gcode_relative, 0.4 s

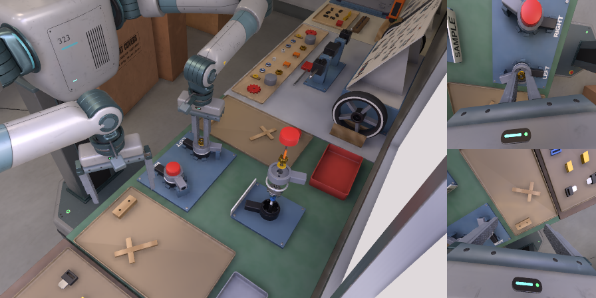R 488 -239 948, 0 0 -100, -60 -80 0, 128. L 499 72 876, 0 0 -100, -96 -27 0, 21. Base. Camera 941 -518 1642, -35 58 -74, 83 55 4

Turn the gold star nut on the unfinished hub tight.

T2 G91 G1 X0.0 Y0.0 Z0.0 A-0.1 B0.1 C-47.3 S13.1
